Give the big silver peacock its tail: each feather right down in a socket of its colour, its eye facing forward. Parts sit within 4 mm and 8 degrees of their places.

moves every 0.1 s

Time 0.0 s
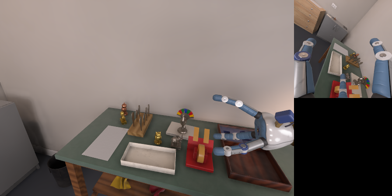C524 R550560333409518537535486593142t500418647i571541647m429541647e605587238 E491524

hold
E503511
E510536
E518566
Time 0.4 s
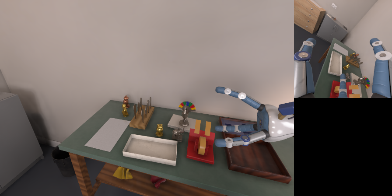C527 R552559333409518538536486592142t500418647i571541647m429541647e605586237 E492526

E524587
E524588
E518567
hold
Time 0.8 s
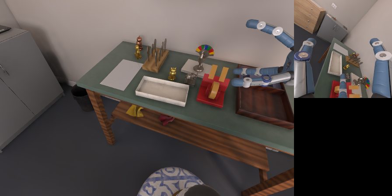C548 R562551330414518548546486588142t500418647i571541647m429541647e606577229 E498548

hold
hold
hold
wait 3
R500499500
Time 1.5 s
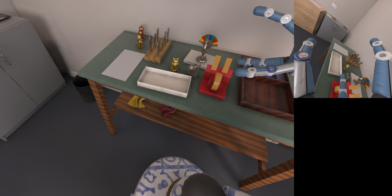C550 R563550330414518548546486587142t500418647i571541647m429541647e606577228 E498550

R500496500e500496500
R500491500e500491500
R500487500e500487500
R500484500e500484500
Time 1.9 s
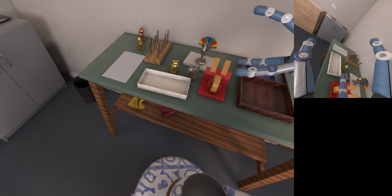C550 R563550330414518548546486587142t500418647i571541647m429541647e606577228 E498550

R500481500e500481500
R500477500e500478501
R500473500e499476502
R499476500e499478501
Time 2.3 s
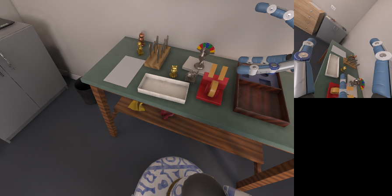C550 R563548330414518548546486587142t500418647i571541647m429541647e606576229 E498550

R499480500e500480500
R500481500e501481499
R501480500e501480500
R500479500e500479500
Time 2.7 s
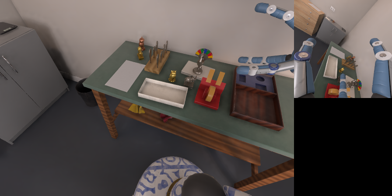C550 R563549330414518548546486587142t500418647i571541647m429541647e606576229 E498550

R500479500e499478500
R500480500e500479500
R500479500e500479500
R500479500e500480500
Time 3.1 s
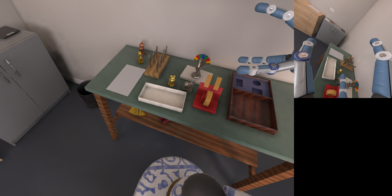C550 R563549330414518548546486588142t500418647i571541647m429541647e605576229 E498550

R500480500e500481500
R500481500e500481500
R500481500e500481500
R500481500e500481500
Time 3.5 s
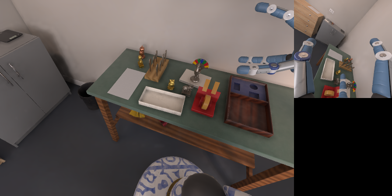C550 R563548330414518548546486587142t500418647i571541647m429541647e605577229 E498550

R500481500e500481500
R500481500e500481500
R500482500e501481500
R500479501e500479500
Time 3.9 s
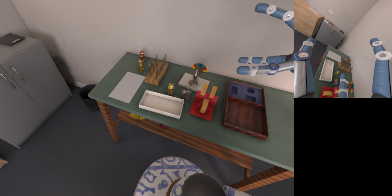C550 R563549330414518548546486587142t500418647i571541647m429541647e606577229 E498550

R500479501e500479500
R499478500e500479500
R500479500e500480500
R500480500e500481500
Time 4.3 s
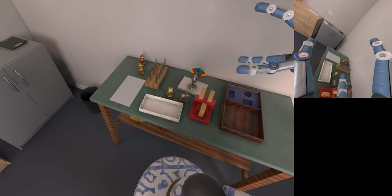C550 R563548330414518548546486587142t500418647i571541647m429541647e606577229 E498550

R500482500e500482500
R500481500e500481500
R500480500e500480500
R500480500e500480500
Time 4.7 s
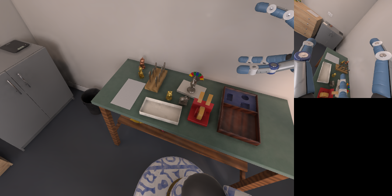C550 R563548330414518548546486587142t500418647i571541647m429541647e605576229 E498550

R500481500e500481500
R500483500e501482499
R500486500e501483498
R500490500e501488498
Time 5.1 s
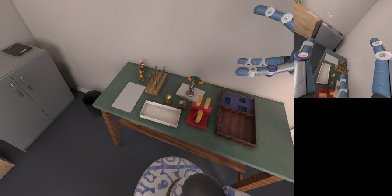C550 R563550330414518548546486588142t500418647i571541647m429541647e606577228 E498550

R500494500
hold
hold
hold
hold
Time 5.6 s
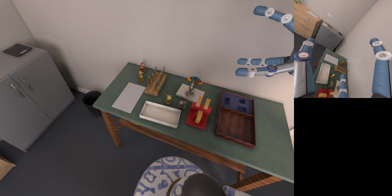C550 R563550330414518548546486587142t500418647i571541647m429541647e606577228 E498550

R498499501500501499500
R495497502499502498500
R491494504499505495500
R486492507498507493500
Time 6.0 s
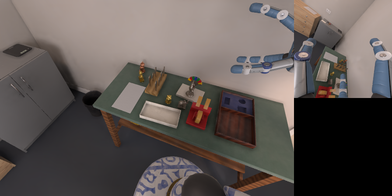C550 R562549331417521551549485586142t500418647i571541647m429541647e603574227 E498550

R480491511497510490500
R475492516497512488500
R470495521497513486500
R467500528496515485500
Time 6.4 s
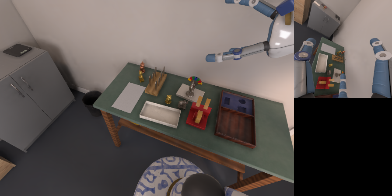C550 R550546339435540564561478576142t500418647i571541647m429541647e590559226 E498550

R465507535495515484500e448457508
R464517540494515484500e444458516
R465528546494515484500e443462524
R468539550493514484500e443467533
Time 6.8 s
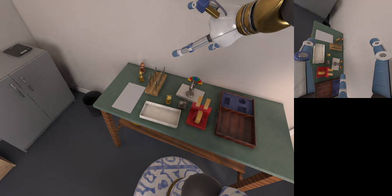C550 R536556358463560571570468564142t500418647i571541647m429541647e567541233 E498550

R473551552492513485500e445472542
R478562551491511487500e451479549
R484571548491510490500e457487554
R490578542491509492500e465494557
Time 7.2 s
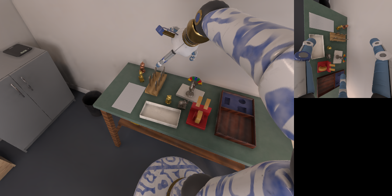C550 R528580377484573567573464558142t500418647i571541647m429541647e545532254 E498550

R494581535490507494500
R497580527490506496500
R500576519491505498500e487508552
R501569512492504500500e494510546
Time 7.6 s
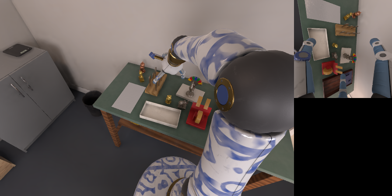C550 R527619389495584554577468556142t500418647i571541647m429541647e535533279 E498550

R502560506493504501500e499511539
R500549503494503501500e500510531
R500537500496502501500e501509524
R501525499497502501500
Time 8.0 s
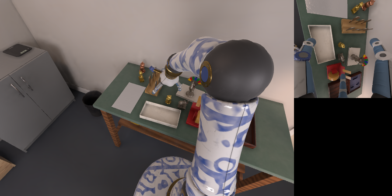C550 R527639390496588547579474555142t500418647i571541647m429541647e535538293 E498550

R500512499
R500503500
hold
hold
hold
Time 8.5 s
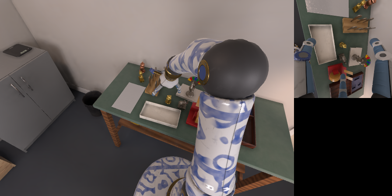C550 R527641391496588547580475555142t500418647i571541647m429541647e535539295 E498550

R493501494500498499500t500504500i496498500m504498500
R484502487501496498500t500510500i492495500m508495500
R476503481501495498500t500512500i490494500m510494500
R471504477501494497500t500510500i491495500m509495500
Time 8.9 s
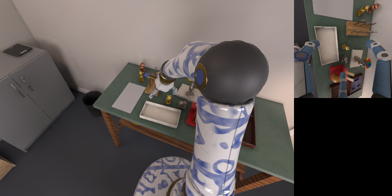C550 R519642384496588548576472559125t500429647i561535647m439535647e532537292 E498550

R469504475501493496500t500507500i491495500m509495500
R469505475500493496500t500505500i491495500m509495500
R469505475499493495500t500505500i491495500m509495500
R468505475499492495500t500506500i491495500m509495500
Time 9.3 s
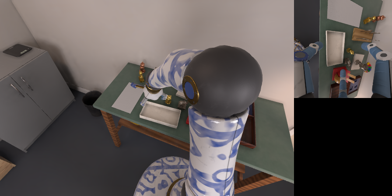C550 R505645373497588547567467567105t500437647i551529647m449529647e526536286 E498550

R468504474499493496500t500507500i491495500m509495500
R469504475499493496500t500508500i491494500m509495500
R469505475498493495500t500508500i490494500m510494500
R468505475497493495500t500508500i490494500m510494500
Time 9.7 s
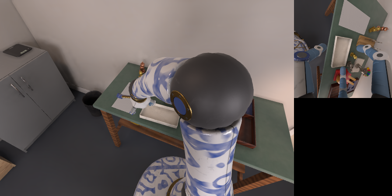C550 R493646364497589546558464573084t500445647i542524647m458524647e521535281 E498550

R469505476496493495500t500508500i489494500m510494500
R471504477496493496500t500508500i489494500m511494500
R476503482497495497500t500511500i489494500m511494500
R484502487498496497500t500512500i489494500m511493500
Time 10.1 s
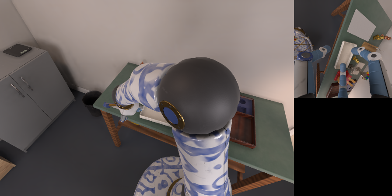C550 R480648353499591541548464580054t500458647i527516647m472516647e517536280 E498550

R492502493t500513499i489493499m511493499
Rt500513499i494497499m506497499
R500500500t500513500i495497500m505497500
R500499500t500512500m503498500
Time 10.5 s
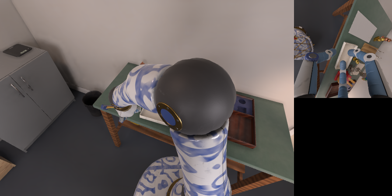C550 R479649352500591541546464581033t500472646i520511647m480511647e516536280 E498550

Rt500503499i493496498m507496498
Rt500513494i480488489m520489489
Rt500502500i497498499m503499499
Rt500511496i490494494m510494494 B504502496
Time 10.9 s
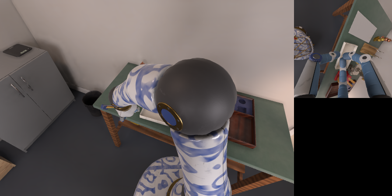C550 R479648352500591541546464581006t500483643i507504641m493504641e516536280 E498550

Rt500495503i510506505m490506505 B511506488
Rt500497502 B519510478
B526514470
B533517464
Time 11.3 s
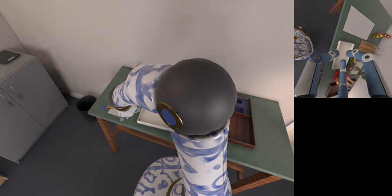C550 R479648352500591541546464581022t500480646i516509646m484509646e517536278 E498550

B538519459
B542521454
B544522450
B545522449
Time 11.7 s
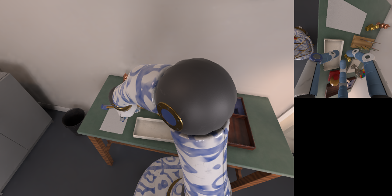C550 R479648352500591541546464581023t500480646i517509646m483510646e516536280 E498550

B545522450
B544522452
B541520455
B536518460
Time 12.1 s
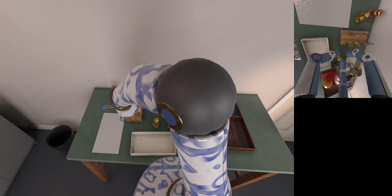C550 R479649352500591541546464581023t500480646i517509646m483510646e517536279 E498550

B530515467
B523512474
B516508482
B508505491
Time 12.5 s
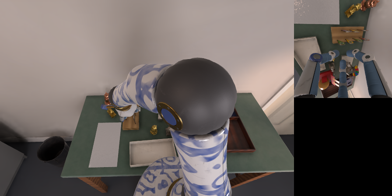C550 R479649352500591541546464581023t500480646i517509646m483510646e516536279 E498550

hold
hold
hold
hold
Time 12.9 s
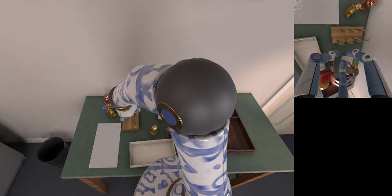C550 R479648352500591541546464581023t500480646i517509646m483510646e516536280 E498550

hold
R501501500
R503509503
R504520506500499500500
R505530509
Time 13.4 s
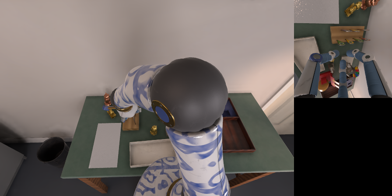C550 R480651353500591541546464581023t500480646i517509646m483510646e514538282 E498550

R506535511500499499500
R505531511
R502524509500499500500
R501512505
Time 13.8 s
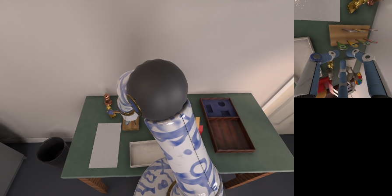C550 R482666358500592540544464582023t500480646i517509646m483510646e505544290 E498550

R501503502
hold
hold
R500507503500501500500
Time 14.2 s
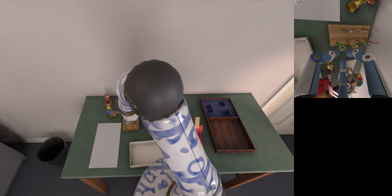C550 R482667359500591541544464582023t500480646i517509646m483510646e504544290 E498550

R500515506
R499521509500501500500
R500523510
R500520509
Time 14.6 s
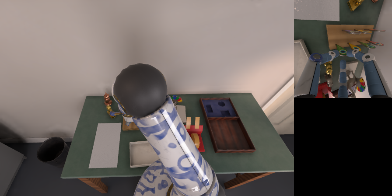C550 R482675362500592540545464581023t500480646i517509646m483510646e497550295 E498550

R500515507t500502500i498499500m502499500
R500509504t500505500i496498500m503498500
R500505502m504498500
R500502501t500504500i496498500m504498500
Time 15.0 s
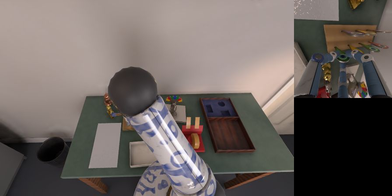C550 R482680364500591540545464581016t500484646i514508646m485509646e494554298 E498550

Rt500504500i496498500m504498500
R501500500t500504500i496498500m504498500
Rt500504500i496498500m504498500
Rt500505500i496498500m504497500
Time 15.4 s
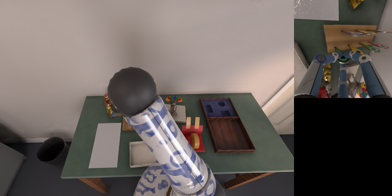C550 R482680364500591540545464581008t500488647i510506647m489507647e494554298 E498550

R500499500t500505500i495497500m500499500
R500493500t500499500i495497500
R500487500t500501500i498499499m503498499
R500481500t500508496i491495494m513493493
